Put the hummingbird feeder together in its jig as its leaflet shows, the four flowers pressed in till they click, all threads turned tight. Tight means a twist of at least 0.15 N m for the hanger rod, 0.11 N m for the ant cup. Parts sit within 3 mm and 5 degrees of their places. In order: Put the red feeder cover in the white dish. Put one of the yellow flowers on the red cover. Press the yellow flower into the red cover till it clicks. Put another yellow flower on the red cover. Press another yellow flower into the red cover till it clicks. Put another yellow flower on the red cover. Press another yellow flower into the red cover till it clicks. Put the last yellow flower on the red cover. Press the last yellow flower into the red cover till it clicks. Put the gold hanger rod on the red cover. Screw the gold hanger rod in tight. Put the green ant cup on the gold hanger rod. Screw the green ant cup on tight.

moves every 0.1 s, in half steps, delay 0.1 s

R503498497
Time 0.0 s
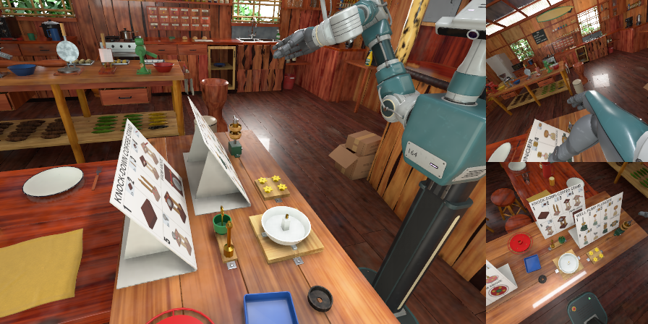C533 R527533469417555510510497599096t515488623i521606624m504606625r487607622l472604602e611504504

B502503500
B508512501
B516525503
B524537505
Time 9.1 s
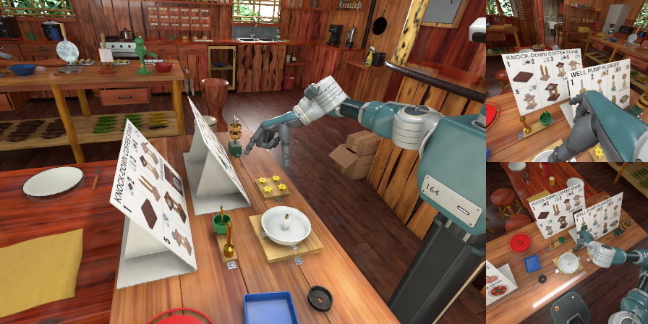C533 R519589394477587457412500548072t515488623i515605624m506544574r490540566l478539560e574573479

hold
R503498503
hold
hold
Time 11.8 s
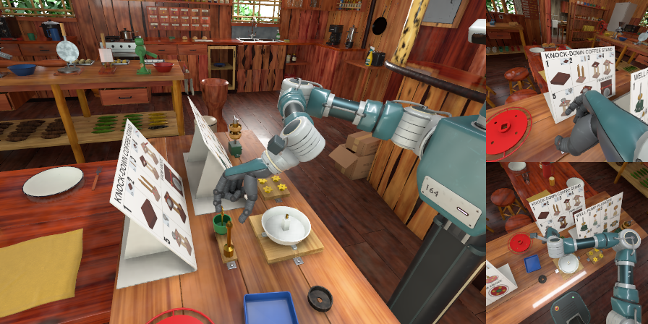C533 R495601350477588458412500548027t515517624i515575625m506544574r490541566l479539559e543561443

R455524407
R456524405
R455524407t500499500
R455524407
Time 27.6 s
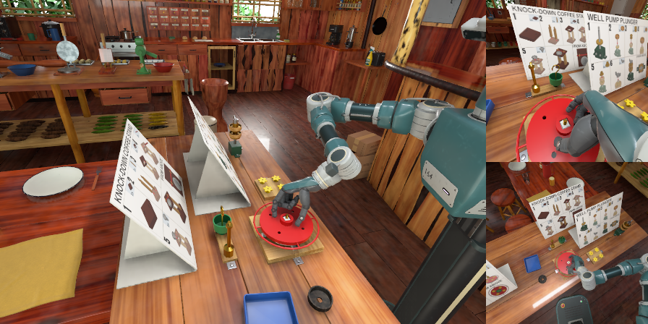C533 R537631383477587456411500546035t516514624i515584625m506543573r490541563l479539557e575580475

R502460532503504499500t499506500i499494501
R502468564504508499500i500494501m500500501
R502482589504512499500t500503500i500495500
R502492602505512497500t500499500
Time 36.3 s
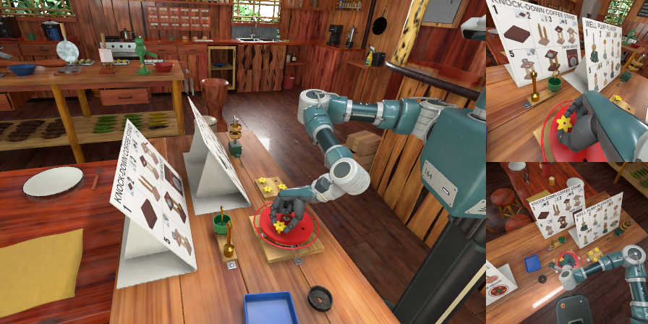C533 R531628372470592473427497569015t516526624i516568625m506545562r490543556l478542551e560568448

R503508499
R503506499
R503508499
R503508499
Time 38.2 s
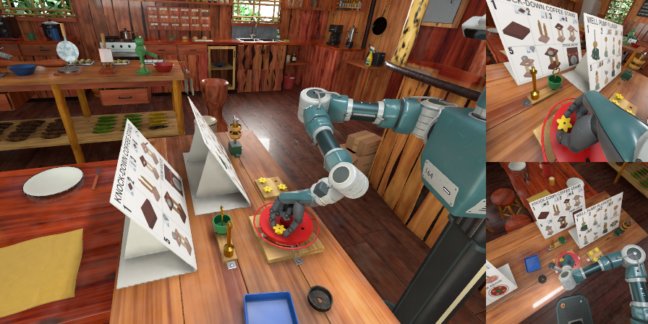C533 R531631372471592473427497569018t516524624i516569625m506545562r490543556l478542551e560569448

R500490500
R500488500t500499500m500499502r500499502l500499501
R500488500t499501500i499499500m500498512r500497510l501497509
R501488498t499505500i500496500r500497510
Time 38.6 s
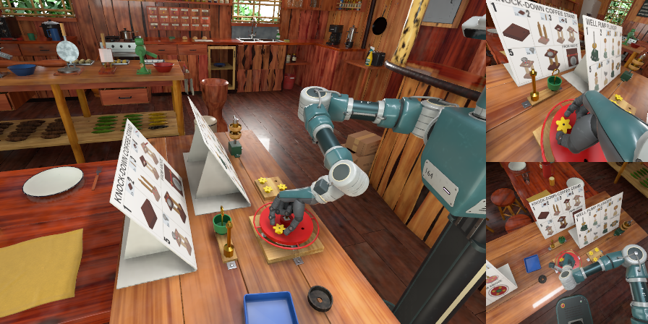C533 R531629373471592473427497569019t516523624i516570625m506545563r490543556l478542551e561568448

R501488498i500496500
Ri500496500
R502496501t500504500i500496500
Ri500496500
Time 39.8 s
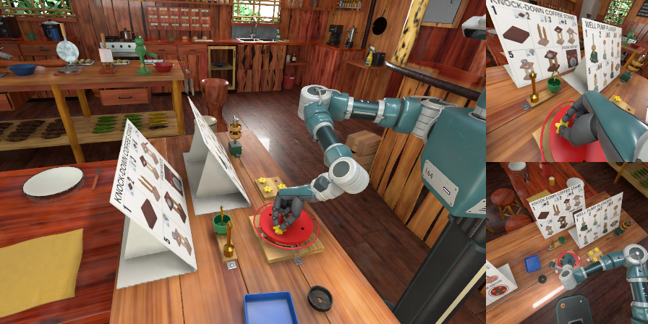C533 R530628373471592473427497569000t515536624i516556626m506543574r490540566l479539560e561568448

R501512498t500504500i501496500
R500514500t499504500
R498518499t499503499i500496499
R498520499t499508497i501492497m500500498r500500498l500500498
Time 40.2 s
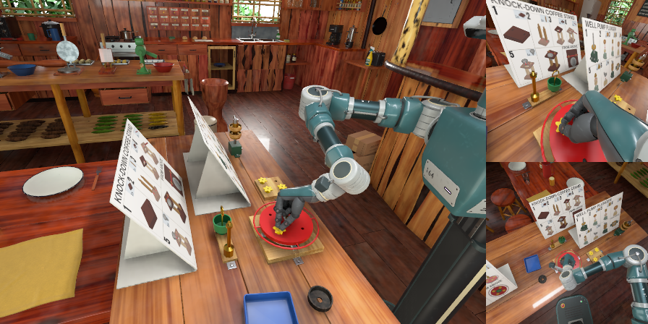C533 R531628373471592472427498568000t516539625i517552626m506543574r490540566l479539560e561568448

R498522499t500513495i502488495m500500497r500500497l500500497
R497524501i502488496m500500497l501500497
R496526501m500500497r500500497l501501497
R496526501m500500497r500500497
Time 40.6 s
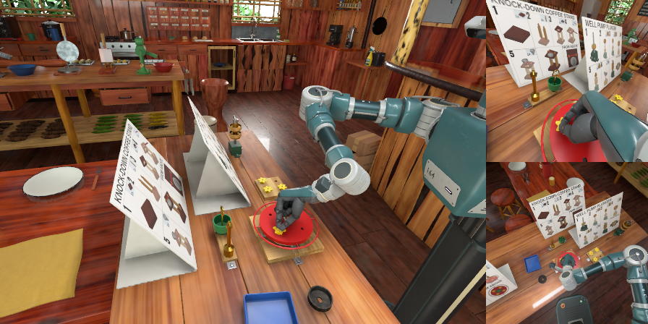C533 R531629372471591472427498568000t517540624i517550625m506543572r490540563l479539557e561568449

Rm500500497l500500498
R496524501m500500497r500500497l500500498
R496518501m500500497l500500498
R496514501m500500497r500501497l500501498
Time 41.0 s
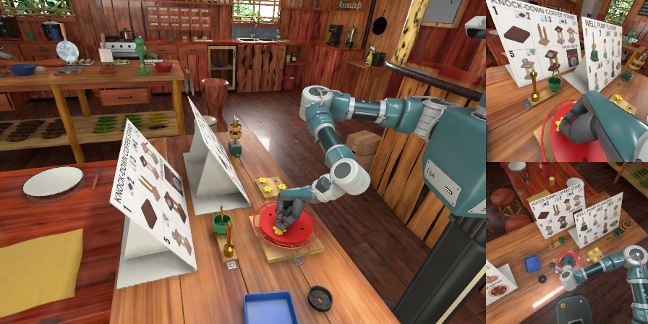C533 R531629372471591472427498568000t517540624i517550625m507543568r490540560l479540554e561569449

R496508501m500500497l500501498
R498504499m500500497l500501498
R498500499m500501498r499501499
R500496500l500501499
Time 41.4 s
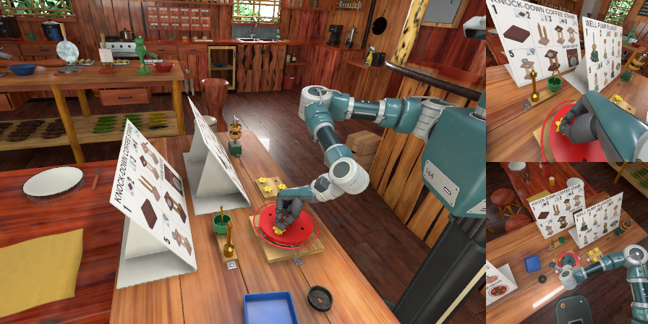C533 R531628373471592472427498568000t516540624i517550625m507544564r490541557l478541552e561568449

R500490500m500501499r500501499
R503488499r500501499
Rr500502499
R503498497t500510497i501491497m500501499l500500499
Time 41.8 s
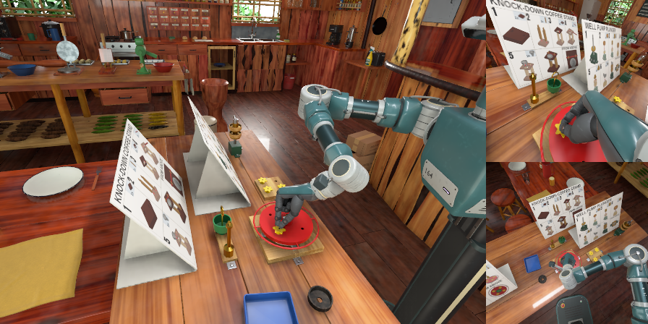C533 R530627373471592473427497569000t516540624i517550625m507545563r490542556l478542551e561567449

Rt500504499i501497499m500500501r500501500l501500500
Rm500499503r500499502l501499502
R503492499t500502499i501499500l500499501
R503476503t499494500i499509502m500499505r500498503l500499501
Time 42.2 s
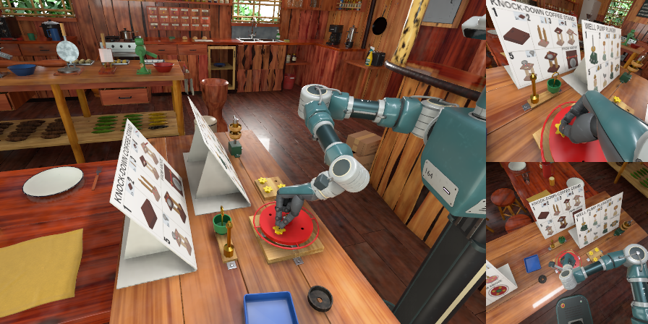C533 R530626373471592473427497569000t516539625i517550625m506544565r490542557l478541552e561567449

R506464519t499483500i498521502m500499507r500498507l501498505
R511466544t499480500i498524501m500499508l501499504
R513476568i499519499m500500506r500500503
R516488584i499509498m500500502r500500502l500500502
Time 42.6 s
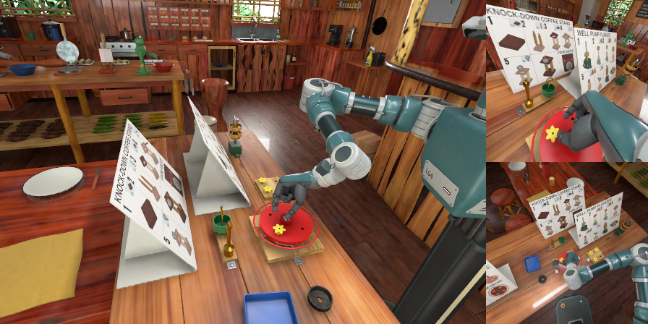C533 R532620382471592473427497569022t515520625i516573627m507543573r490540564l479540556e565562458

R520496593t500498500m500501501r500500502
R521500596
R521500596l500500502
R519500595t500501500i500499500r500500501
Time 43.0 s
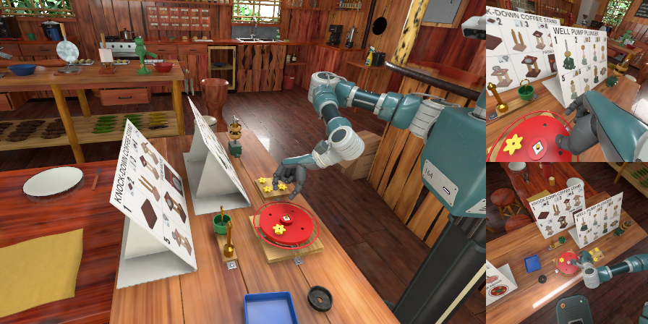C533 R535619400471592473427498569026t515518625i515575625m507544574r490540565l479539558e574562474

R519500595
R519498595
R519504595
R518516590
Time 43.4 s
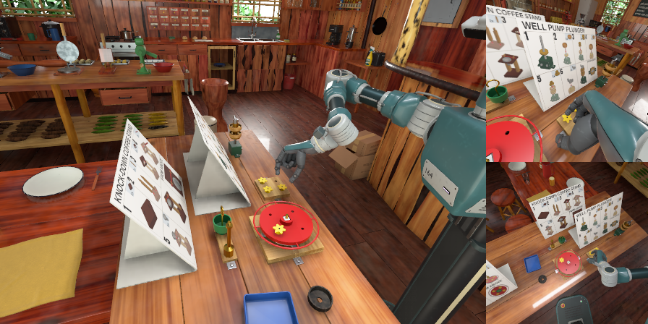C533 R539619421471592473427498569025t515519625i515575625m507544574r490540566l479539559e593563493

R516536571
R508556539e542518518
R503564511
R500554500
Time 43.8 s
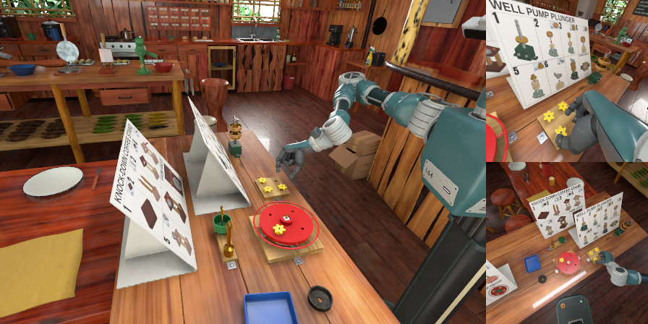C533 R542630434472592472427498568025t515519625i515575625m507544574r490540566l479539559e609567502

R503536499
R503514499
hold
hold
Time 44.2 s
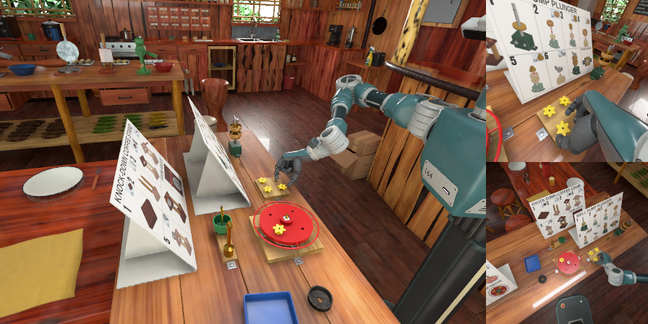C533 R542635434472592473427498569025t515519625i515575625m507544574r490540566l479539559e609569502

hold
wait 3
R503516499502500501500
R504532501
R504534501
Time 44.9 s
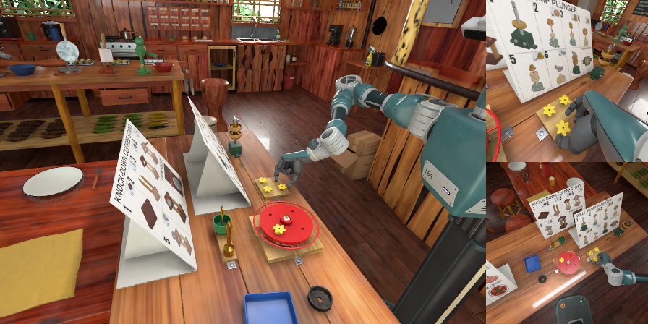C533 R542638434471592473427497569025t515519625i515575625m507544574r490540566l479539559e608571501

R502526501
R503516499
hold
hold
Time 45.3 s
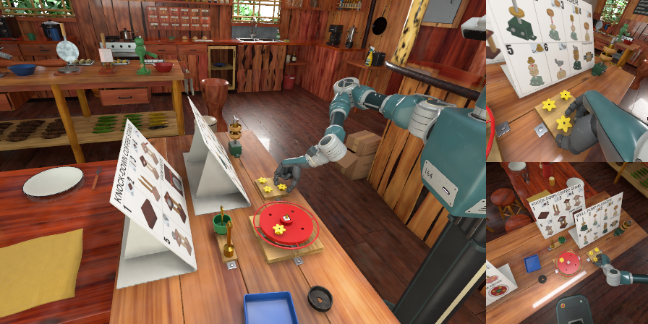C533 R542642435471592473427497569025t515519625i515575625m507544574r490540566l479539559e608572501

Rt500503500i500497500
Rt500505500i500495500
R501498498t500505500i500495500
Rt500505500i500494500
Rt500505500i500494500
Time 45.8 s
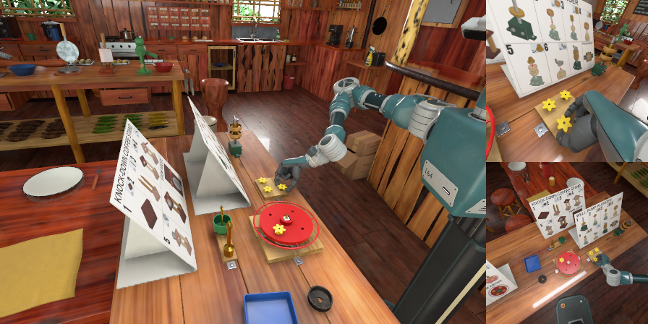C533 R542642435471592473427497569017t515524625i515569626m507544574r490540566l479539559e608572501

Rt500505500i500494500
Rt501504499i501496499r500500499
Rt501508498i501492498m500500497r500500497l500500498
Rt501512496i502488496l501500497
Rt501512497m500500497r500500497
Rt501513497i502487497m500500497r500500497l501501498
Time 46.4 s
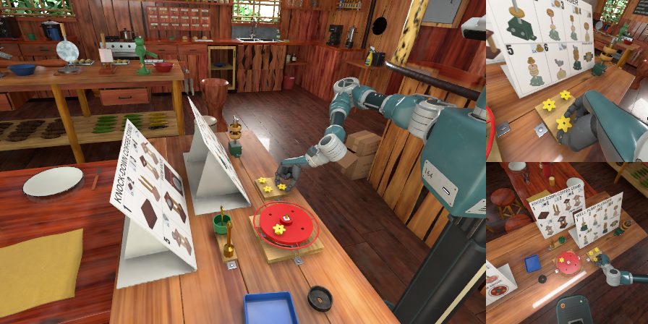C533 R542642435471592473427497569015t515526624i515567626m507544572r490540564l479539557e608572501

Ri501488497m500500497r500500497l500500498
Rm500500497r500500497l500500498
Rm500500497r500500497l500500498
hold
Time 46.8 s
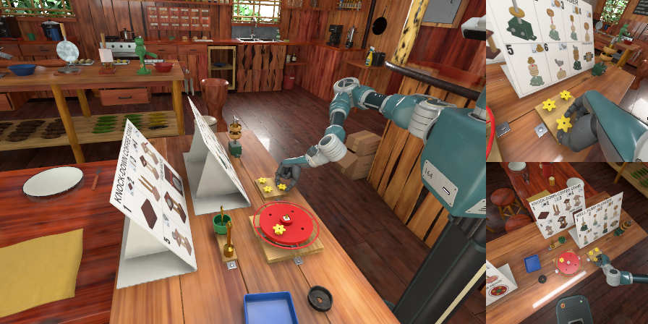C533 R542642435471592473427497569015t515526624i515567625m507544569r490540561l479540555e608572501

R503496499m500500497r500501497l500501498
R503482499
R501464498m500500497l500501498
R501448496
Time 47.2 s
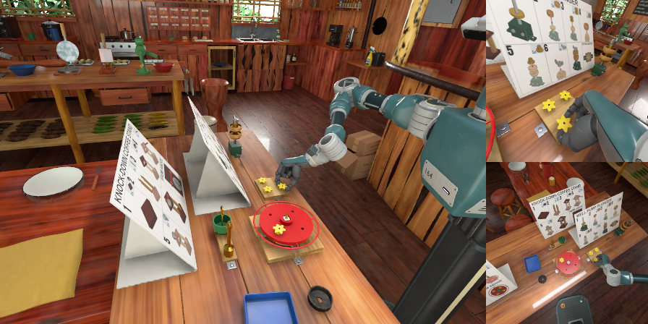C533 R542641435471592473427497569015t515526624i515567625m507544565r490541557l479541552e608572501

R501436496m500501498r499501499l500501499
R501420490
R496414480e493460496
R486438447t500512497r500502499
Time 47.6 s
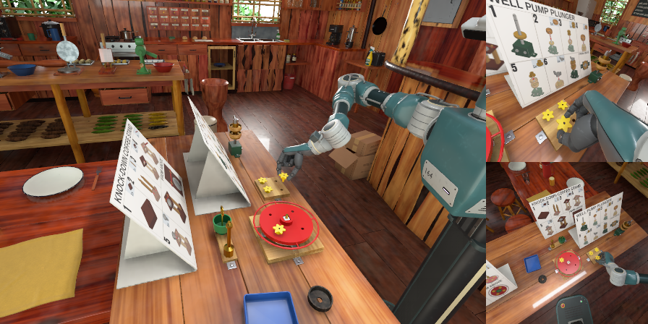C533 R542627434471592473427497569015t515526624i515567625m507545563r490542556l478542551e610567502

R475472416
R470494399501502498500
R471498398
R473498398
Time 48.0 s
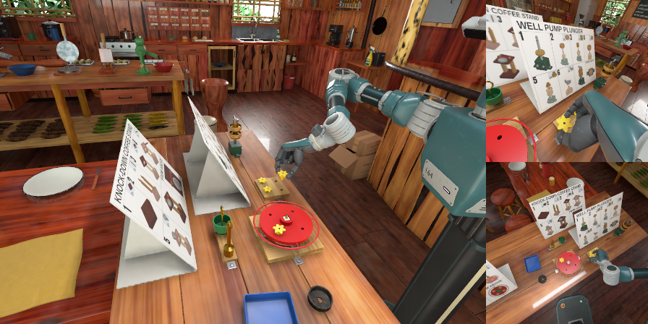C533 R536619416472592474428497569015t514526624i515567625m507545563r490543556l478542551e586562488

R474502401
R475508410e432502418
R479516423e449504432
R489526452
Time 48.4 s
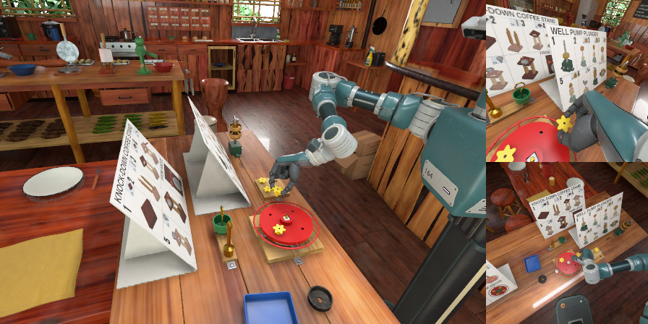C533 R530620397471592474428497569015t514526624i515567625m507545563r490543556l478542551e571562470

R497532478
R500520494
hold
hold
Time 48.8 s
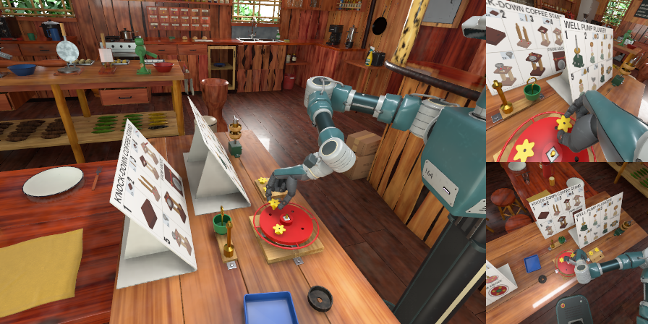C533 R529625392471592474428497569015t514526624i515567625m507545563r490543556l478542551e569565467

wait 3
R503500499
hold
hold
R499500496
R498502493
R495504490
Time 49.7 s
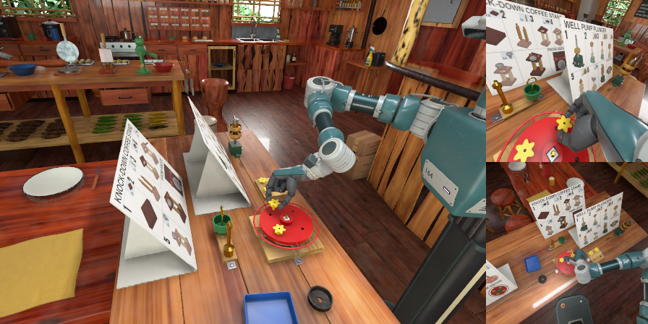C533 R528625392471592474428497569015t514526624i515567625m507545563r490543556l478542551e569565467

R495504490
R494504492
R496504492
R498506493
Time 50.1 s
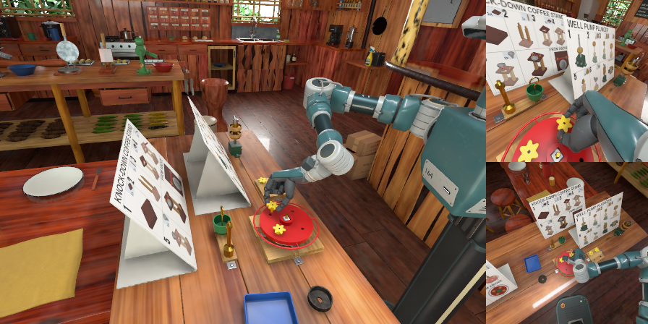C533 R527626390471592474428497569015t514526624i515567625m507545563r490543556l478542551e568565465

R499506496
R501506498
R503506499
R503506499
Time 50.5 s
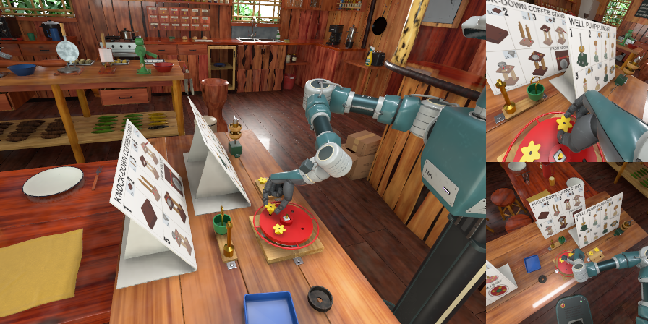C533 R526628390471592474428497569015t514526624i515567625m507545563r490543556l478542551e567566464

R503506497
R501506496
R501506496
R503506499
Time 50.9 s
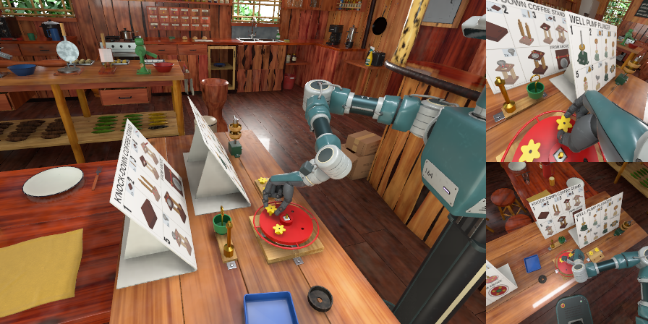C533 R526629390471592474428497569015t514526624i515567625m507545563r490543556l478542551e567567464

R503508499
R503508499
R501508498
R501508498
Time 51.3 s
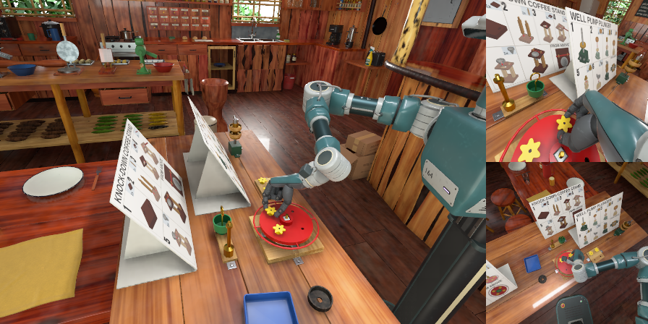C533 R526631390471592474428497569015t514526624i515567625m507545563r490543556l478542551e567568464

hold
hold
Rt501505499i501496499
hold
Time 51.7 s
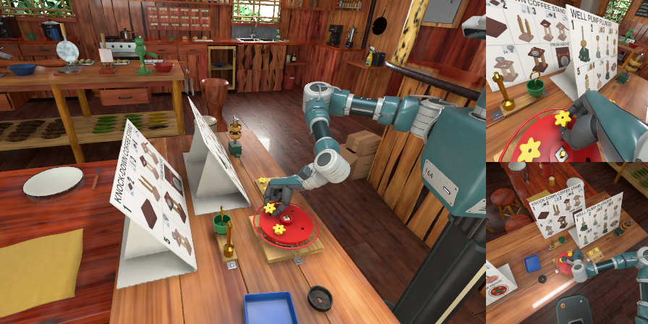C533 R526632390471592474428497569000t515536622i516557623m507545562r490543556l478542551e567569464

R503494497t500498501i499502501
R503486497i499502501m500500502r500499502l501499501
R504480499m500499503l501499502
R507482504r500499503
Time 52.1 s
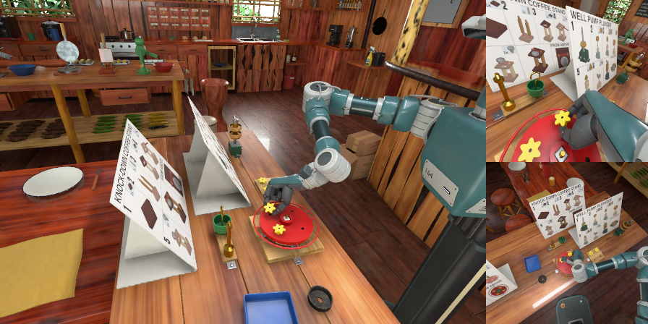C533 R526631390471592474428497569002t515535623i516558624m507545563r490543556l478542551e567568464

R509486509t500501500i500499500m500500502l500500502
R511492512t500501502i500500502m499500509r500498508l500498507
R509496509500498500500
Rt500502501i500498501r500499506
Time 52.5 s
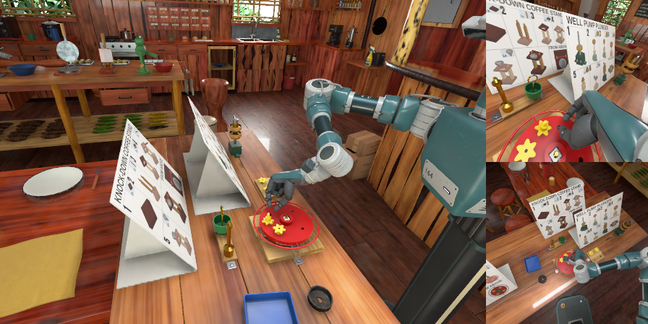C533 R528628392471592474428497569002t515535623i516559625m507544567r490541560l478540555e569566466

Rt500505500i501494500
Rt500506500i501494500m500500501
Rt500501500i500497500
R503484499t500492500i499508499
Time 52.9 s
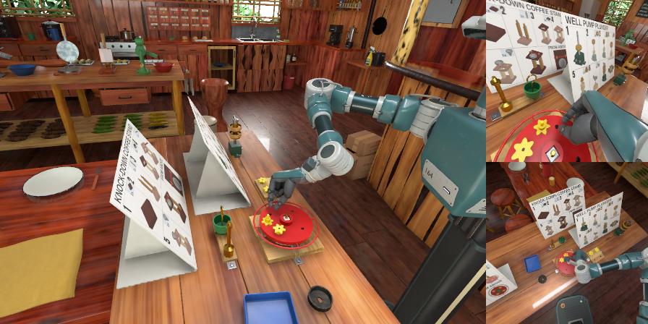C533 R528628392472592474427497569000t515539625i517555626m506544574r490540566l478539559e569566467

R503464499t500488500i499512499
R502450494507494498500i499511500
R499450489516488495500
R496464486523484493500
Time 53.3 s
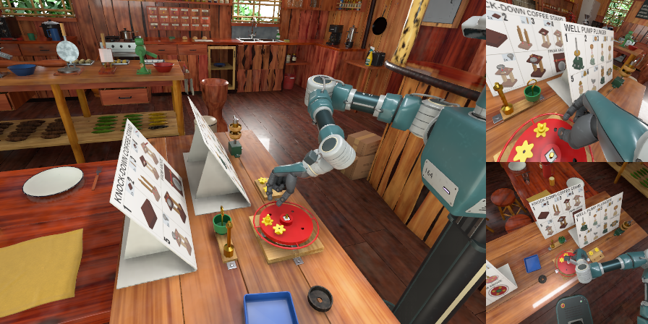C533 R528622392473593475426496567009t515529625i516564625m506544574r490540566l478539559e569562468

R495484484526480492500
R495496484528478491500
R495498484528478491500
R496500482528478491500
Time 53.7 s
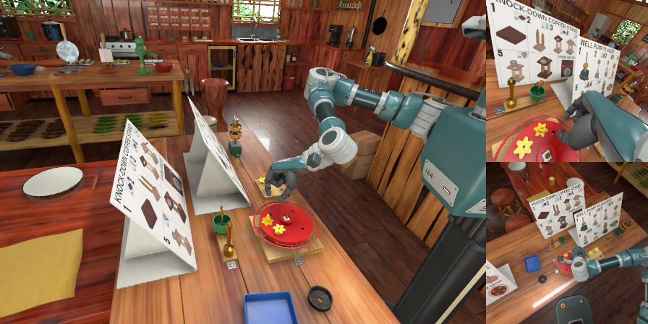C533 R527617390482598492416489553012t515528625i515565626m506544574r490540566l478539559e566555460

R496498482530480491500
R497500482530480491500
R497500484528478491500
R497500484528478491500
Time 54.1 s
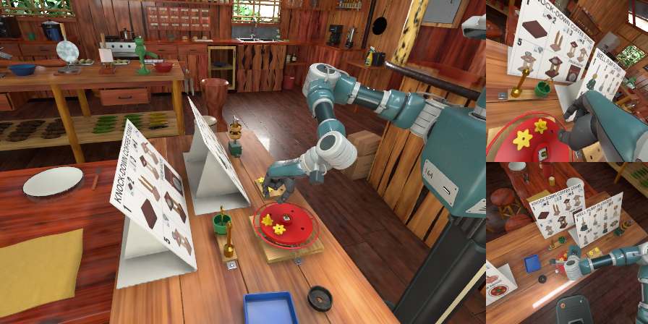C533 R526617387489599511408486536012t515528625i515565626m506544574r490540566l478539559e564551452

R497500484528478491500
R497500482528478491500
R497500482528478491500
R497500482530478491500
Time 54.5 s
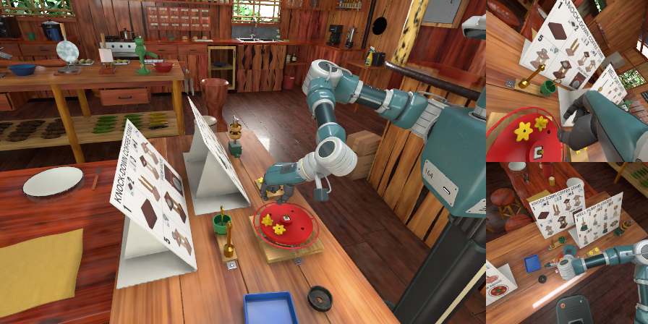C533 R525617385493596528403487520012t515528625i515565626m506544574r490540566l478539559e562548446

R497500482530478491500
R497502482528480491500
R497502484528480491500
R499504485526480492500
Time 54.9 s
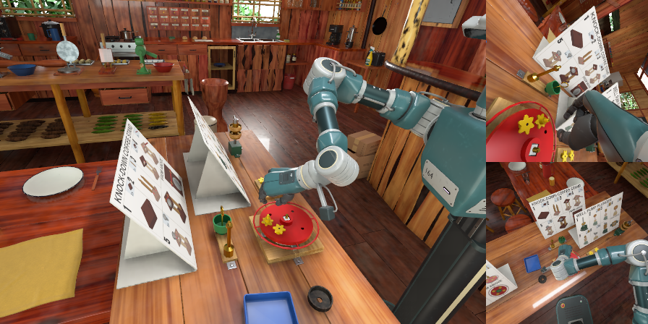C533 R524617383494588548400492502012t515528625i515565626m506544574r490540566l478539559e561545436

R499508485523480493500
R499518489519484494500
R501528492514490496500
R501526496
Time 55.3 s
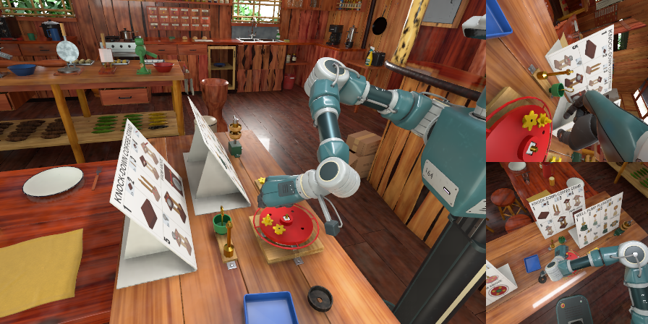C533 R523619381491578562401499487012t515528625i515565626m506544574r490540566l478539559e560545429

hold
hold
hold
hold
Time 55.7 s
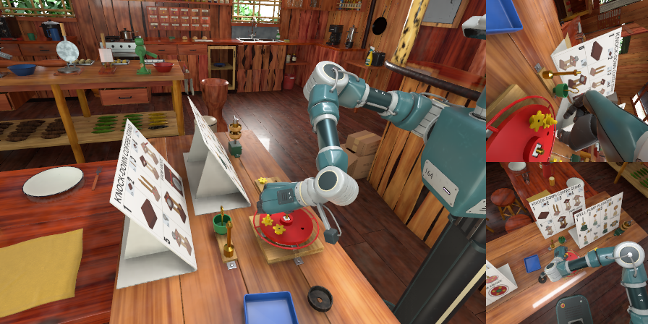C533 R523622381491576564401500485012t515528625i515565626m506544574r490540566l478539559e560547428

hold
hold
R501512503
R500526506
R499530504
